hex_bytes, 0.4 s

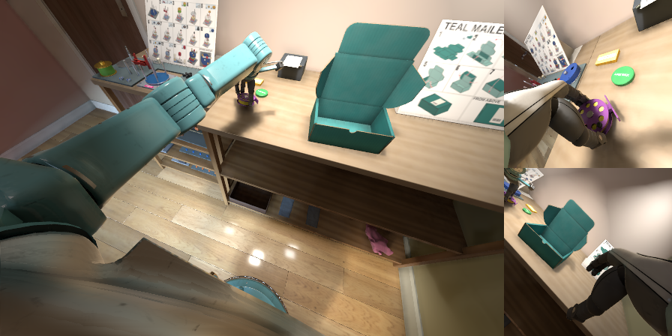R 455 232 142, 6 94 34, 16 -34 93, 81, tips 15 -1 124, 21 94 125, 4 95 125. L -25 385 620, 0 100 -1, 47 -1 -88, 67, tips 16 -9 125, 21 -94 128, 4 -88 125. Base. Camera 1231, 0 81 58, 100 0 0

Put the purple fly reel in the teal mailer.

8008008008008008002A1800800800800800800800800800881AEE680888809A8A73D800800800800800800800800800800800800
